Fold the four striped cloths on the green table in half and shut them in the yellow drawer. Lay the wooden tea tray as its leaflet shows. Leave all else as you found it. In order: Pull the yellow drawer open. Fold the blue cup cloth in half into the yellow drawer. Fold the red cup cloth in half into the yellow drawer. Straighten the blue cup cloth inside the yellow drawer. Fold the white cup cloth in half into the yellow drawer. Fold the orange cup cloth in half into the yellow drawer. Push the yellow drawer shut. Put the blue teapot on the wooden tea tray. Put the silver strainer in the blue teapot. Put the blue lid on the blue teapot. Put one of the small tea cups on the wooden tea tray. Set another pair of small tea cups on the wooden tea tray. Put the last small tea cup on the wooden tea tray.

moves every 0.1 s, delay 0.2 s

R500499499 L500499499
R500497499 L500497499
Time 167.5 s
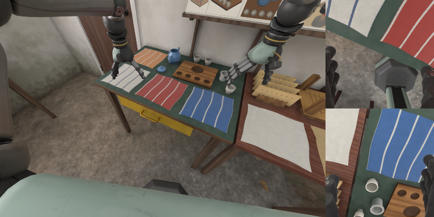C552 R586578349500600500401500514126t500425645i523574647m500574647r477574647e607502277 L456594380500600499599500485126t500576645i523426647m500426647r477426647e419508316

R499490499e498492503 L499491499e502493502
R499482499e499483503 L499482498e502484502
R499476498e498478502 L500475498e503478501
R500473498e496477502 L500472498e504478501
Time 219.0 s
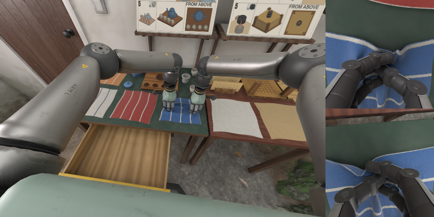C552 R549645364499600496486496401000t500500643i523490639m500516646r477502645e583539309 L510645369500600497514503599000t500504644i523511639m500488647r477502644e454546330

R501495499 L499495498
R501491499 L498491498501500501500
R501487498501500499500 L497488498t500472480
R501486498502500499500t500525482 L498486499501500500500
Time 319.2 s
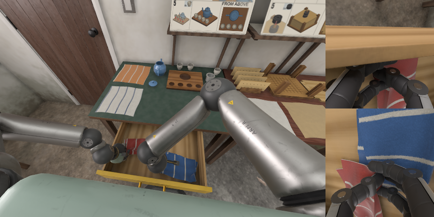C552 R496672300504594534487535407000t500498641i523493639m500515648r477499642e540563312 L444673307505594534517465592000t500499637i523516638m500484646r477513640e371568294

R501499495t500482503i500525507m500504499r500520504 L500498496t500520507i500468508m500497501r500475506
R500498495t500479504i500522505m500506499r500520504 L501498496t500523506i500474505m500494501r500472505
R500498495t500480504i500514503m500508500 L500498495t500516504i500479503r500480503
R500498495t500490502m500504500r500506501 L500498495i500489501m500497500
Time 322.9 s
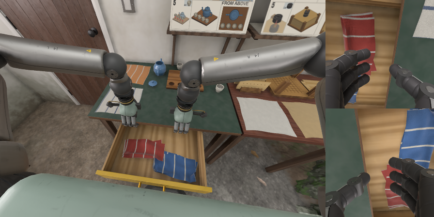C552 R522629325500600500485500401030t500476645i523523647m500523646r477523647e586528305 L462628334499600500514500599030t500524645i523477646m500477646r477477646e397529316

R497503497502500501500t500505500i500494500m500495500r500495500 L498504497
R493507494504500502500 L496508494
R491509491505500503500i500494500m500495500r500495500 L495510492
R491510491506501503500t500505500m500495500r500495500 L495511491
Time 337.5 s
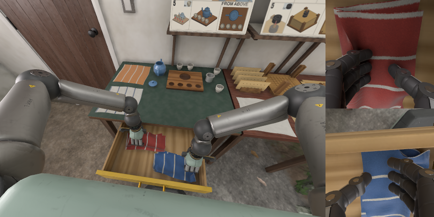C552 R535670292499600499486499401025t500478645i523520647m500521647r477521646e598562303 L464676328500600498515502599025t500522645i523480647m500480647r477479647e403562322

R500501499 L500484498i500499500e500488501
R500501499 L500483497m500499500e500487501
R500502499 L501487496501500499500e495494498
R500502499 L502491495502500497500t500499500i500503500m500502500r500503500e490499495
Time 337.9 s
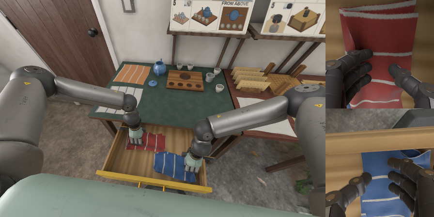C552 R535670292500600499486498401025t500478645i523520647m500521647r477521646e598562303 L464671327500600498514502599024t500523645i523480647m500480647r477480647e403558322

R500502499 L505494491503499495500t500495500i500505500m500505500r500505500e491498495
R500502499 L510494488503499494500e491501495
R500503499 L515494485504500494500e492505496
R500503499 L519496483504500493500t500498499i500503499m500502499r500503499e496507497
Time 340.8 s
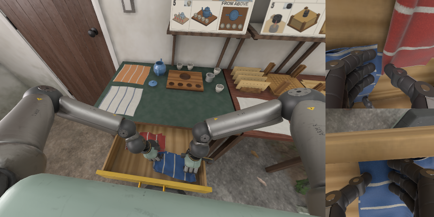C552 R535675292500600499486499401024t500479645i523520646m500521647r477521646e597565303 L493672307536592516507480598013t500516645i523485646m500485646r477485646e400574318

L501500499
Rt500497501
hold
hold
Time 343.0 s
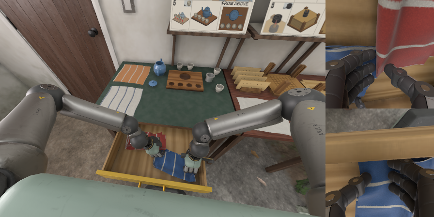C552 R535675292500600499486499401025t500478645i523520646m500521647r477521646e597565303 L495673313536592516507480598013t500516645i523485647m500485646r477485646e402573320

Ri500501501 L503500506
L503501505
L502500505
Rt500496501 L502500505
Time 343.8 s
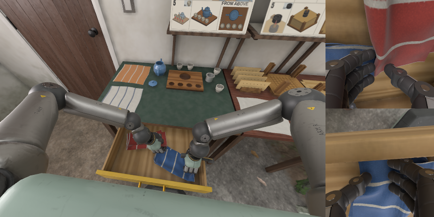C552 R535675292500600499486499401025t500478645i523520647m500521647r477521646e597565303 L497673318536592516507481598013t500516645i523484647m500485646r477485646e404572321

L498500496i500499500
L497501493
L497500492
L497500491
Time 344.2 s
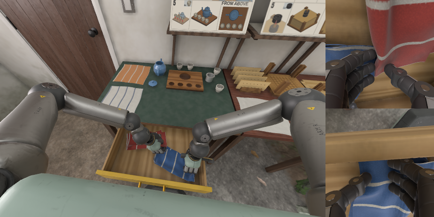C552 R535675292500600499486499401025t500478645i523521647m500521647r477521646e597565303 L497673317536592516507480598013t500516645i523485647m500485646r477485646e404573320

L497500490
L497500490
L497501490
L497500490
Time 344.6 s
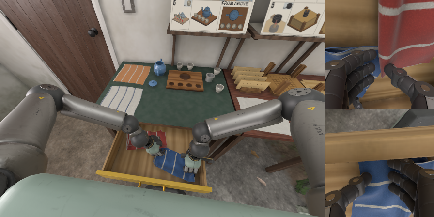C552 R535675292500600499486499401025t500478645i523521647m500521647r477521646e597565303 L495673313536592516507480598013t500516645i523486646m500485646r477485646e402573319

Rt500496501 L496500490i500497501
L496500490i500496501
L497500491
L498501492i500496501
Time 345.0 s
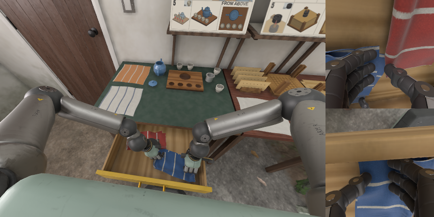C552 R535675292500600499486499401025t500478645i523521647m500521647r477521646e597565303 L494673309536592516507480598013t500516645i523486646m500485646r477485646e401574318

L498501493
L498500494
Li500495502
hold
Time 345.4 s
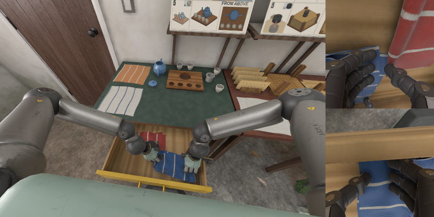C552 R535675292500600499486499401025t500478645i523521647m500521647r477521646e597565303 L492673306536592516507480598013t500516645i523486646m500485646r477485646e399575317

Rt500496501
Li500495502
L500496499
L500491499500500501500
L501488500498500504500t500504500i500494501m500496500r500496500
L501489500496501507500t500508500i500495499m500492500r500493500
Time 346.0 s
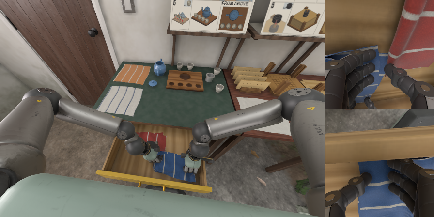C552 R535675292500600499486499401025t500478645i523520647m500521647r477521646e597565303 L492673305536592516507480598013t500516645i523484647m500485646r477485646e399575317

L501492499496501509500t500508500m500492500r500492500
L499494498495501510500
L497494497495501511500r500497500
L495494496495501512500
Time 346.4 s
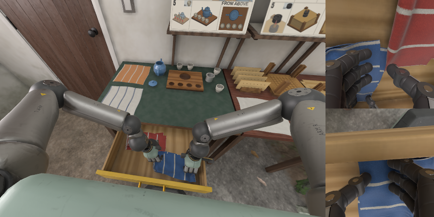C552 R535675292500600499486499401025t500478645i523520647m500521647r477521646e597565303 L492669305528595512510485598024t500521645i523478647m500480646r477480646e407570322

Rt500496502 L494496496495501512500
L493497495495501511500
L494498495496501509500
L494499495496501508500
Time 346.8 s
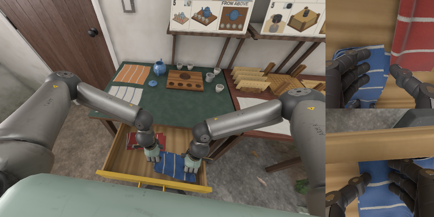C552 R535675292500600499486499401025t500478645i523520647m500521647r477521646e597565303 L489667304512599504513495599030t500524645i523477647m500477646r477477647e419566327

L495499496497501506500
hold
Rt500496501
L500500499
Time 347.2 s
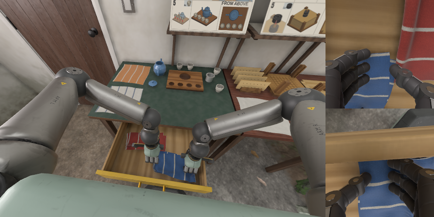C552 R535675292500600499486499401025t500478645i523521647m500521647r477521646e597565303 L487666302500600498515502599030t500524645i523477647m500477646r477477647e426564329

hold
hold
L501500497500498500500t500499500i500501500m500501500r500501500
L501501495500495500500t500497500i500502500r500502500
L501503494499494500500t500499500i500501500r500501500
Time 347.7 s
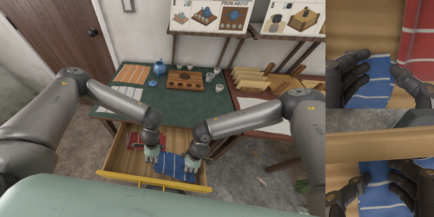C552 R535675292500600499486499401025t500478645i523521647m500521647r477521646e597565303 L486666302500600498514502599030t500524645i523477647m500477646r477477647e426564329

L501505493499493500500t500497499i500502499m500502499r500502499
L501508494499492500500t500500501i500501500m500501500r500501500
L501510495499492500500i500501500e502507499
L500510496499493500500t500501501i500499501r500500501
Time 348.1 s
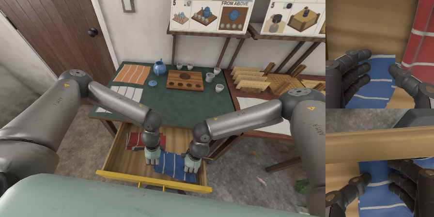C552 R535675292500600499486499401025t500478645i523521647m500521647r477521646e597565303 L487668299500600497504503600026t500522644i523479646m500478646r477479646e427566329

L500510497500493500500i500499500
L500511499
L500511500
hold
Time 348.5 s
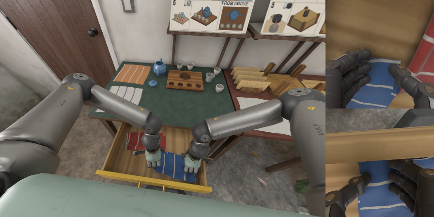C552 R535675292500600499486499401025t500478645i523521647m500521647r477521646e597565303 L487673298500600496494504600027t500523645i523478647m500479646r477479647e427569328

L500502499
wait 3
Lt500500499
hold
L500501500
L500502500
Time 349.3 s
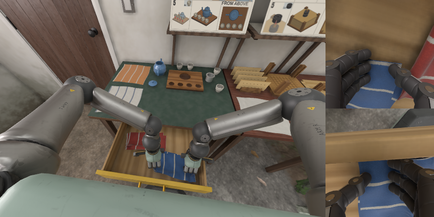C552 R535675292500600499486499401025t500478645i523521647m500521647r477521646e597565303 L487675298500600496494504600027t500523645i523478647m500479646r477479647e427571328

Lt500501500
L499502499
Rt500497501 Lt500501501r500500499
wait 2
Lr500499500
hold
Lm500499500
Lt500502501
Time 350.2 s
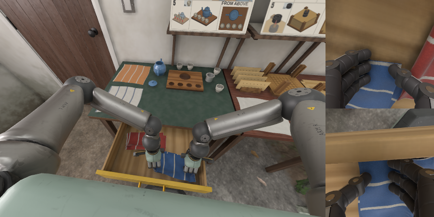C552 R535675292500600499486499401025t500478645i523521647m500521647r477521646e597565303 L487675298500600497494503600027t500523644i523478647m500478646r477478646e427572328

Lt500500501i500502500m500501500r500501500
L500502498t500496500i500505500m500504500r500504500
L500502497
Ri500501500 L500502496500500500500i500505500m500504500r500504500
Ri500501500 L499502496501500500500t500496500i500505500m500504500r500504500
Rt500497501i500501500 L499502496i500505500m500504500r500504500
Ri500501500 L500502496501499500500t500496500i500505500r500504500
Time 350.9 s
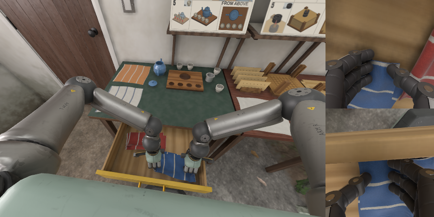C552 R535675292500600499486499401025t500478645i523521647m500521647r477521646e597565303 L487675297500600497494503600020t500520644i523483647m500482646r477482646e428572328

Ri500500501 L500502496i500505500m500504501r500504501
Ri500500501 L499502496501500500500t500496501i500505500r500504501
Ri500500501 Li500505500m500503501r500504501
Ri500500499 L500503497501500501500t500496500i500505500m500504500r500505500
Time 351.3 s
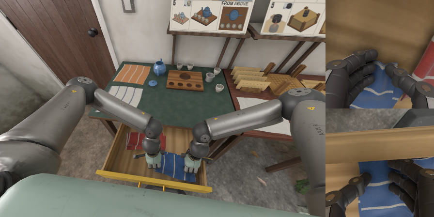C552 R535675292500600499486499401025t500478645i523521647m500521647r477521646e597565303 L487675296501600499493501600013t500517644i523489647m500486646r477487646e429572328

Ri500501500 Lt500495500i500505500m500504500r500506500
Lt500495500i500505500m500504500r500505500
Rt500498501 Lt500495500i500505500m500504500r500505500
Lt500495500i500505500m500504500r500505500
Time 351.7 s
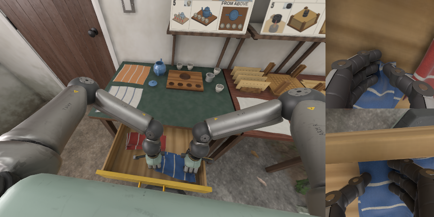C552 R535675292500600499486499401025t500478645i523521646m500521647r477521646e597565303 L488675296500600500493500600005t500513645i523495647m500490646r477493647e430573328

Lt500494500m500505500r500505500
Lt500498500i500501500m500501500r500501500
Lt500492496i500504498m500504498r500503498
Lt500486494i500507497m500508497r500507497
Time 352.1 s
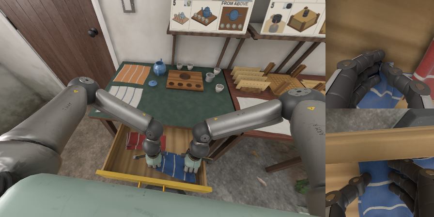C552 R535675292500600499486499401025t500478645i523521647m500521647r477521646e597565303 L488675296500600500493500600002t500510646i523499647m500491647r477497647e430573328

L499503499t500483492i500508496m500510496r500509496
L499502499
L499501499
L499500499t500486493r500504498
hold
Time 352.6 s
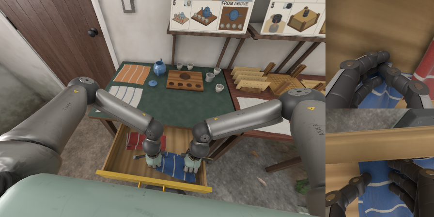C552 R535675292500600499486499401025t500478645i523521647m500521647r477521646e597565303 L488675296500600500493500600000t500507645i523506643m500490647r477501645e430573328

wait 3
Ri500499500
Ri500499500
hold
hold
Ri500501500 L499498499
L500496499500501500500
L500494500500502500500
Rt500497501 L501493500
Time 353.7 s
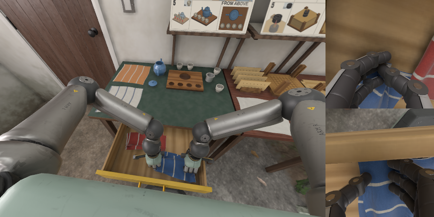C552 R535675292500600499486499401025t500478645i523520647m500521647r477521646e597565303 L487674296500600500493500600000t500505644i523507643m500489647r477502645e430572328

L501492500500502500500
L501492499t500493496
L501492500500502500500
L501492500
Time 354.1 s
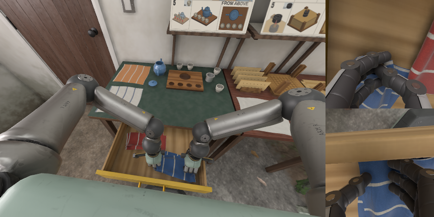C552 R535675292500600499486499401025t500478645i523521646m500521647r477521646e597565303 L488672296500600500497500600000t500501642i523507643m500490647r477504644e430570329

L501492500500502500500
L501492500
Ri500500501 L501493500500501500500
L500495500500501500500
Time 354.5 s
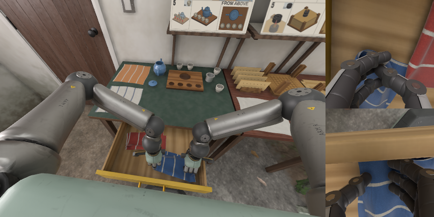C552 R535675292500600499486499401025t500478645i523521646m500521647r477521646e597565303 L488668296500600500499500600000t500501642i523507643m500489648r477504643e430568329

L500497500
hold
hold
Ri500501500
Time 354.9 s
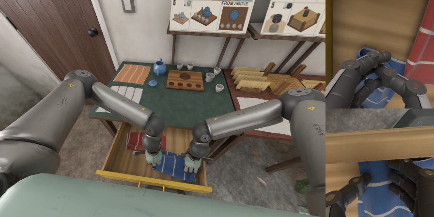C552 R535675292500600499486499401025t500478645i523520647m500521647r477521646e597565303 L488667296500600500500500600000t500501642i523507643m500489648r477504643e430567329

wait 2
Lt500495497i500495501m500511496r500498500
hold
Lt500497498i500495501m500510496r500497501
Lt500502501i500495502m500507498r500496502
R500502499499499500500i500501500 L500499501t500505502i500495503m500505499r500495503
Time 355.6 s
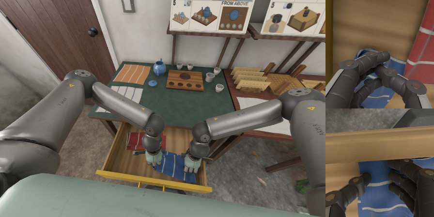C552 R535675292500600499486499401025t500478645i523520647m500521647r477521646e597565303 L488667296500600500500500600000t500501642i523504643m500489648r477503643e430567329

R500502499499498500500 L501499502i500496502r500496502
R500502499500497500500 L501499503i500497501
R500502499500496500500 L501500504
R500502499499496500500 L502500505m500503498
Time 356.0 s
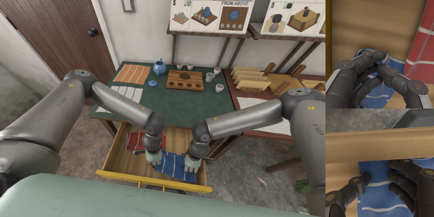C552 R535675292500600498487498401025t500478645i523521647m500521647r477521646e597565303 L489666297500600500500500600000t500505643i523499646m500491648r477499646e430566329

R500503499499496500500 L502499505
R500503499500496500500t500498501 L502499505
R499503499500495500500 L501499506
R499503499499495500500 L501499506m500503499
